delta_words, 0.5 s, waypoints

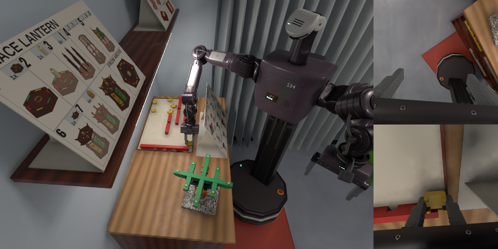R -11 966 839, -4 94 -34, 99 0 -13, 33. L 417 573 322, 0 100 -1, -71 1 70, 110. Base. Camera 1806, -2 69 72, 100 3 0

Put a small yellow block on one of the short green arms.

R left 20 up 80 near 40 tipaway 0 close 33 L right 0 tipaway 0 B499500500
